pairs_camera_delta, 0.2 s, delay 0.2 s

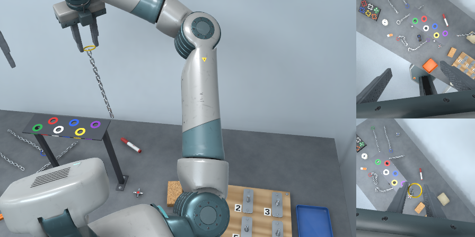R -279 -230 1006, -10 47 88, 85 -42 32, 38. L -494 -120 824, 8 71 70, 87 -39 29, 128. Base. Camera 1199, -8 -70 -70

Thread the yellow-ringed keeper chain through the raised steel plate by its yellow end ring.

R: position x=-110 y=+3 z=+8 rotation rx=+0.4 ry=-0.2 rz=+0.2 grip=-38 | L: position x=-1 y=+0 z=+0 | base forward=+0 left=+0 turn_left=+0.0
